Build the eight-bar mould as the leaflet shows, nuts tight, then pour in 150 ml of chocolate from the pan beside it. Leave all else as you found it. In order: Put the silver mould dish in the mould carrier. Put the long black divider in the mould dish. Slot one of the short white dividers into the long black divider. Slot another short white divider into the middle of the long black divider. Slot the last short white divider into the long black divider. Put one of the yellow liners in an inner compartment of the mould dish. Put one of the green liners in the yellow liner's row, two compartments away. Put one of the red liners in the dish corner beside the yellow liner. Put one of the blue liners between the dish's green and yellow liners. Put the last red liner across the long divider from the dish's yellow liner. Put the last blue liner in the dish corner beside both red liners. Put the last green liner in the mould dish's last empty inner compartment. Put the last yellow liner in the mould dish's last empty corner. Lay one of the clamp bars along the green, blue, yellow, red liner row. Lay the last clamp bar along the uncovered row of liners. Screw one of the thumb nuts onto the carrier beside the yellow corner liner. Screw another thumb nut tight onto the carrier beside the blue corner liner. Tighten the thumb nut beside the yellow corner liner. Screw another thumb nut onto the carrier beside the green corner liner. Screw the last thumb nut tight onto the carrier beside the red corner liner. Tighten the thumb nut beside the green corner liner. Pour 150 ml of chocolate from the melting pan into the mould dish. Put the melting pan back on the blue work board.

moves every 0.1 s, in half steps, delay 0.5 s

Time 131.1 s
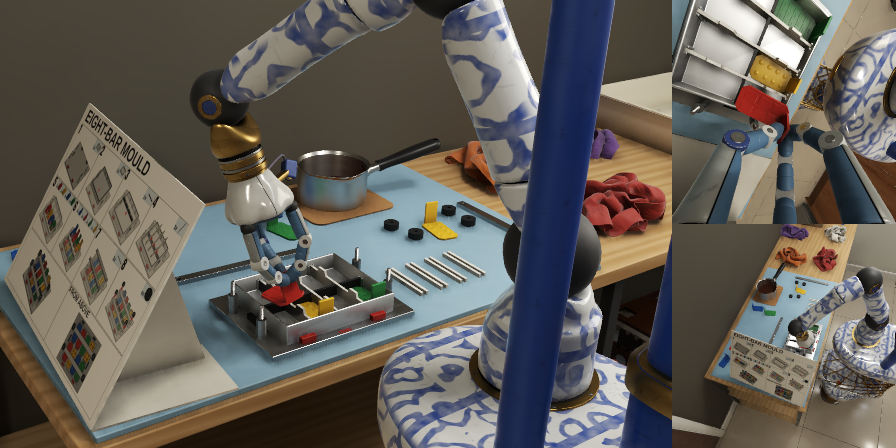C524 R485645529534594493551476417000t500492646i505505644m494505644e530541514

R511500499i484476482m515477483
R519502496
R512510498
R503516498499500498500
R500516500t500530478i485476482m514477483
R500512500
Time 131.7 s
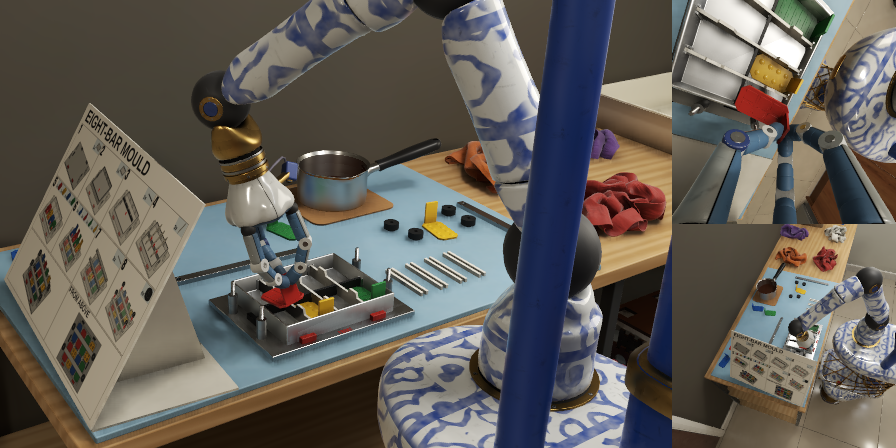C524 R486645529534594493551476417000t500492646i505505644m494505644e531541514

R497510499
R495508498
R494506501
R494504506501500502500
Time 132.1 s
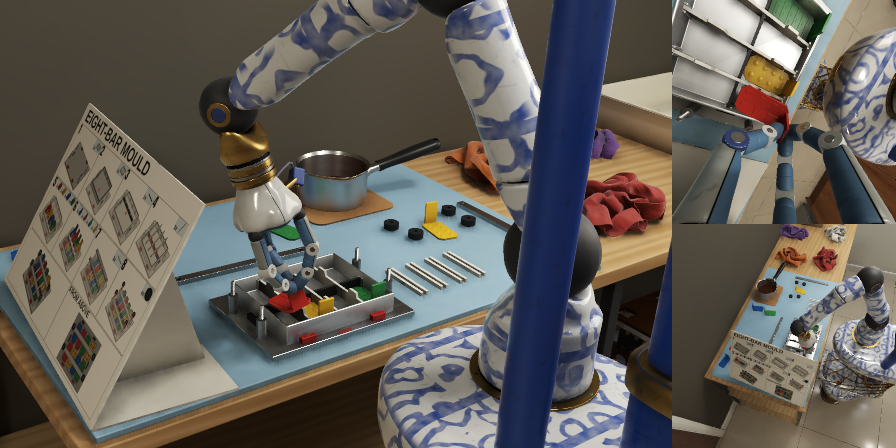C524 R488648529534594493550475417000t500492646i505505644m494505644e530541514

R497508504504498507500
R505512497505496513500
R513516495506496522500
R517518497506496527500
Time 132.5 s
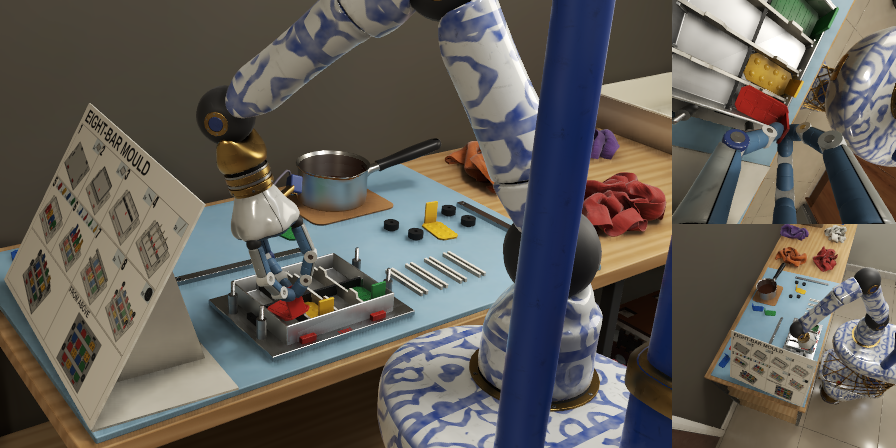C524 R487650528534594493550475417000t500492646i505505644m494505644e528542515

R520518498504498532500
R519518496502498533500
R515514498500498525500
R509510500501500513500
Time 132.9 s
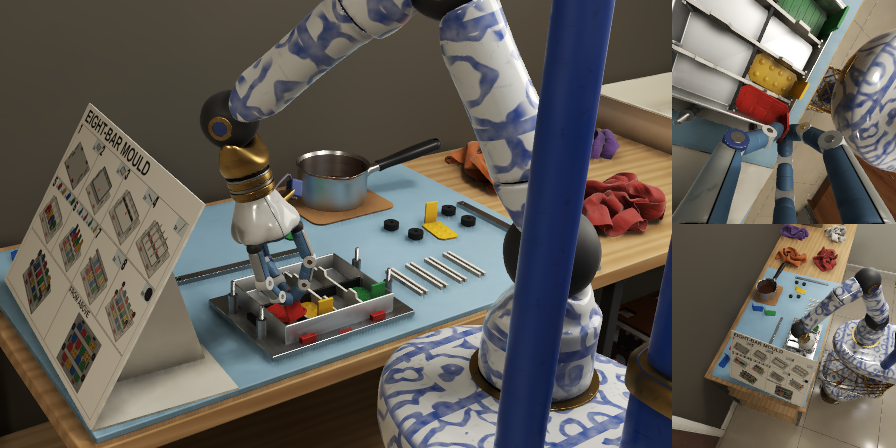C524 R487652529528596496553481418000t500492646i506505644m494505644e532540513

R504506500501500506500t500530477i486476482m513477484
hold
hold
Rt500524484i486483487m513484488
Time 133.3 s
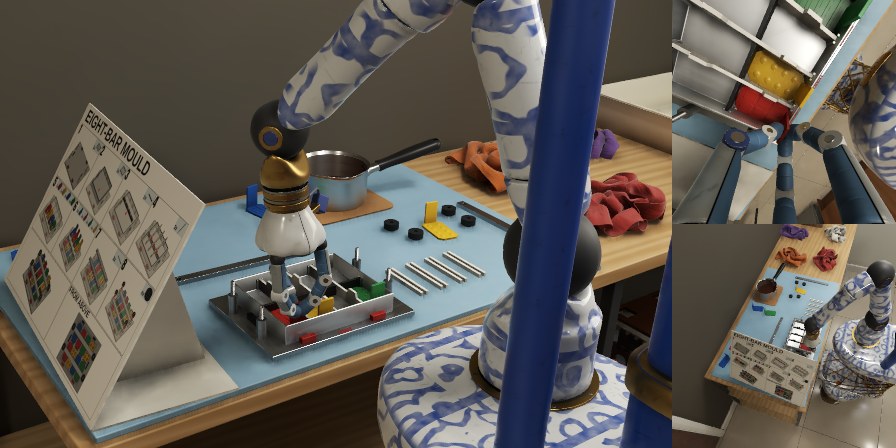C524 R491657528505600499557496418000t500492646i506505644m494505644e542536510

R502500499t500509496i496494497m504494497
Rt500499500i501500500m499500500
Rt500499500i501500500m499501500
Rt500499500i502501500m498501500
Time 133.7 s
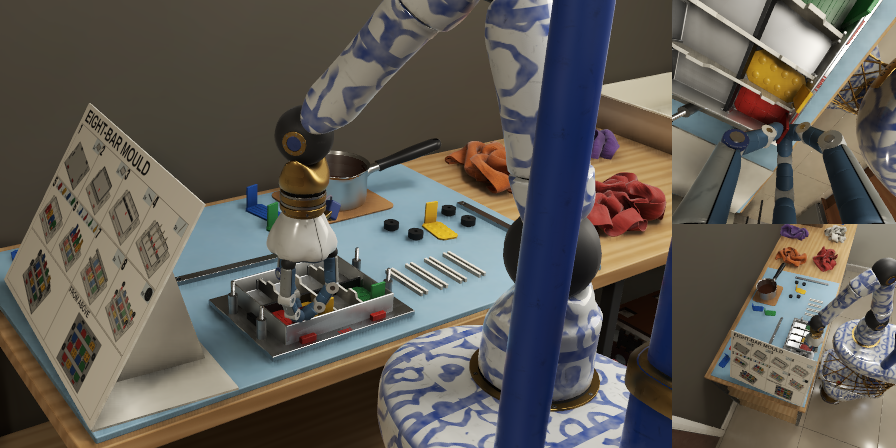C524 R491657528501600500558500418000t500491646i505505644m494505644e544536509

Rt500499500i502501500m498501500
R500500500t500494499i506503500m495502500
R499494503t500487499i513506501m488506501
R500476504t500482499i516508501m484508501
R499458510498504501500t500488500m488506501
R493456532501522502500i508504501m493504501
R487460558504542503500
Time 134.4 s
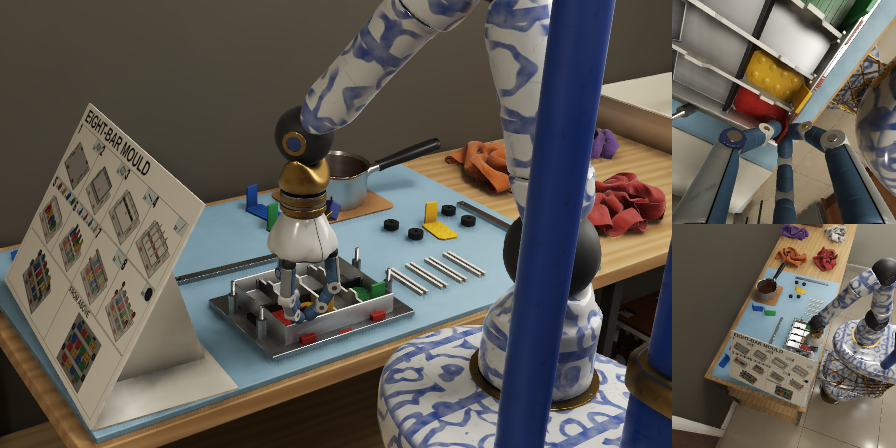C524 R491657528501600500558499418008t500487647i509507645m491507645e544536509

R482466583506562506500m498501501
R480472603508580509500
R477480614508586509500
R475486615507586512500
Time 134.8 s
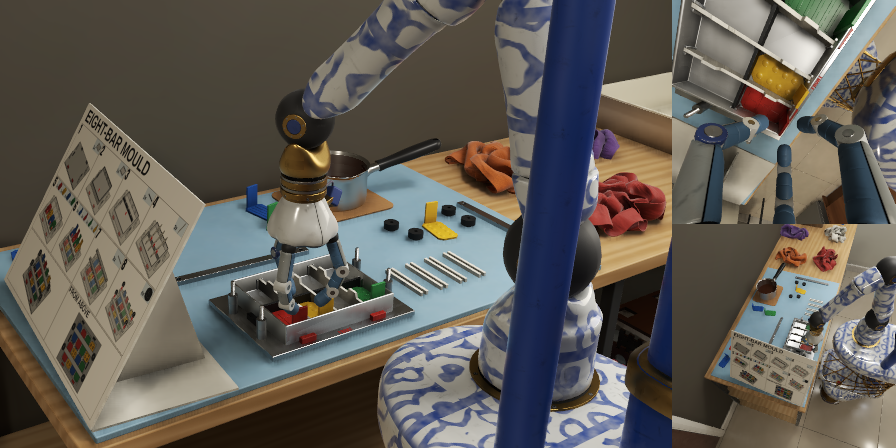C524 R491650532500600500552500414040t500471646i523514646m477514646e548534508

R477490614506586515500
R478492616504586516500
R476494617504586516500
R475496615504584519500e455528534
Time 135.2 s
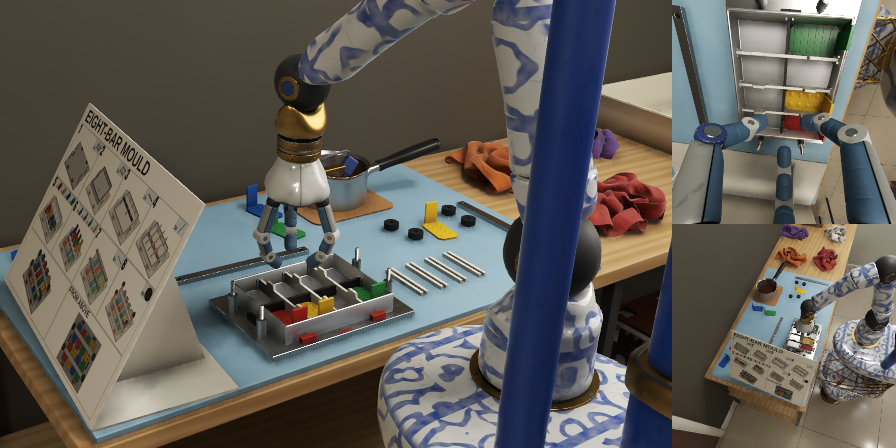C524 R486644553496600505499505400042t500471646i525515646m475515647e545536512

R474498613503584521500
R475500615501584522500
R475502615502584524500
R475504615500584525500
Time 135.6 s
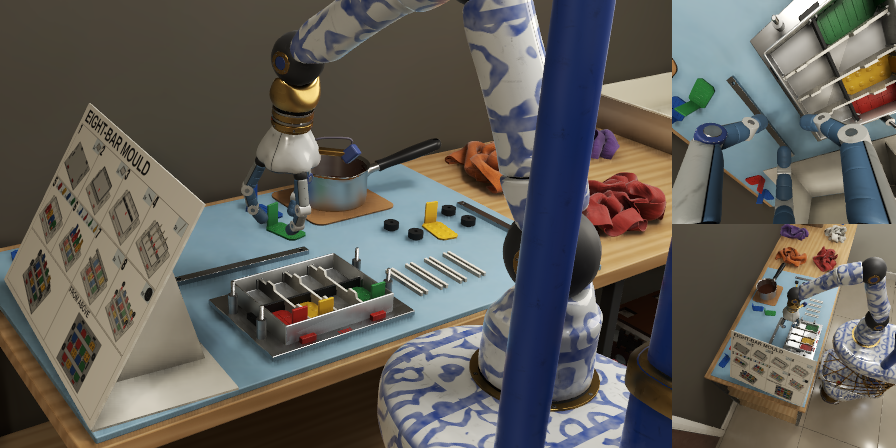C524 R481642579492599512437504422042t500471646i525515646m475515647e537540521

R472508614498582529500
R472512614498582529500
R473516611496580530500
R474522604496576530500
